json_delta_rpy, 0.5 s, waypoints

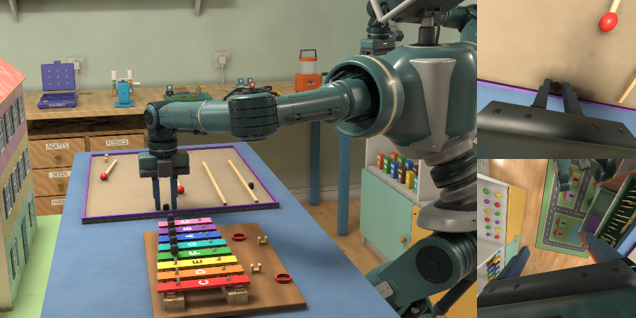R 339 -241 228, 0 0 -100, 0 100 0, 110. L 347 535 24, 1 -1 -100, -51 -86 0, 26. Base. Camera -797 1328 505, 72 -64 -26, -67 -74 -2

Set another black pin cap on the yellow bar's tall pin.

{"left": {"position": {"x": 0.1, "y": -0.1, "z": 0.0}, "rotation": {"roll": 0.4, "pitch": 0.2, "yaw": 0.0}, "grip": 0.00}, "base": {"forward": 0.1, "left": 0.0, "turn_left": 0.0}}
